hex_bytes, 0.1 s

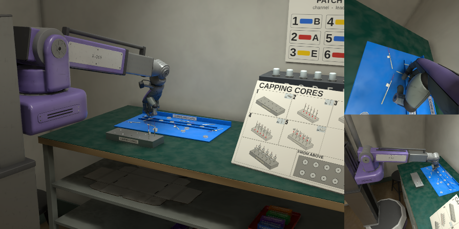R -90 506 1837, 14 97 -19, -48 23 84, 3, tips 18 32 104, 18 64 105, 6 37 87, -9 32 78, -18 32 70. Base. Camera 1341, 0 26 97, 100 0 0

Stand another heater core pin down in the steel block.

7B988C7F27488656C9F71800800800800800800800800800800800800800800800800800800
